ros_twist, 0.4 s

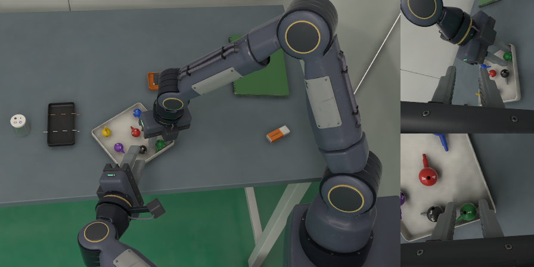R 427 -433 24, 11 -4 -99, -96 -25 -10, 30. L 489 -308 168, -34 -90 -26, -24 35 -90, 30. Camera 506 208 1091, -14 -52 -84, -99 13 9

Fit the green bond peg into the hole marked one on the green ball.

right_twist: {linear: {x: 0.000, y: 0.000, z: 0.000}, angular: {x: 0.00, y: 0.00, z: 0.00}}
right_gripper: {position: 0.000}
left_twist: {linear: {x: 0.000, y: 0.000, z: 0.000}, angular: {x: 0.00, y: 0.00, z: 0.00}}
left_gripper: {position: 0.030}
